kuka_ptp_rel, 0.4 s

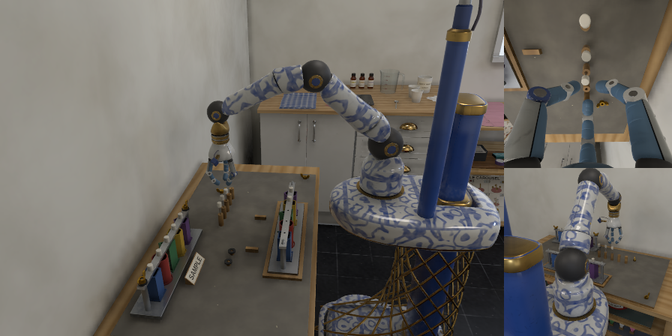R joints -14 40 -11 78 7 63 33, 603 71 1020, 0 -1 -100, 86 -50 1, 27, tips 0 -21 146, 19 11 147, -19 11 147. Torso joints 589. Base. Camera 271 1263 1681, 17 -88 -45, -98 -17 -4

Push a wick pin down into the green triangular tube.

PTP_REL {A1 0.15, A2 0.85, A3 0.24, A4 0.37, A5 0.28, A6 -0.71, A7 -0.14}
GRIP(27.6)
